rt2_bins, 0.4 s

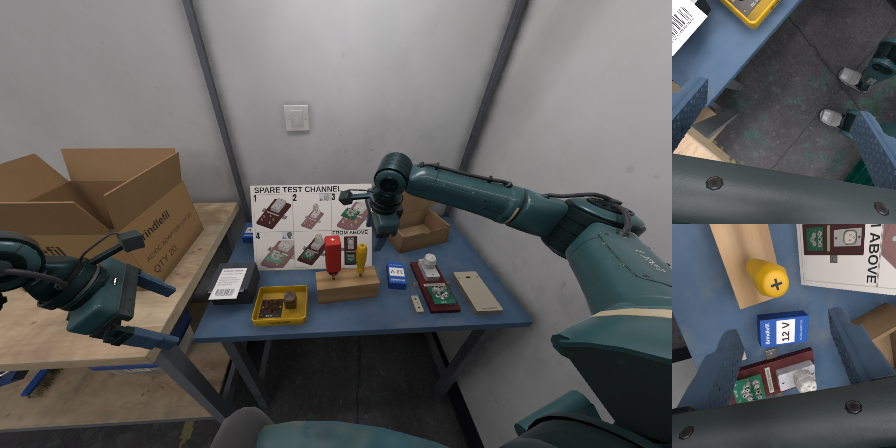R 511 -275 1044, 30 -6 -95, 93 -18 31, 66. L 432 182 1043, 10 -44 -89, -98 -22 0, 110. Camera 112 -29 1414, 76 -27 -59, -33 -94 0

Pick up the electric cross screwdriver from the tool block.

0 153 189 140 138 180 127 102 128 128 128 128 128 128 0
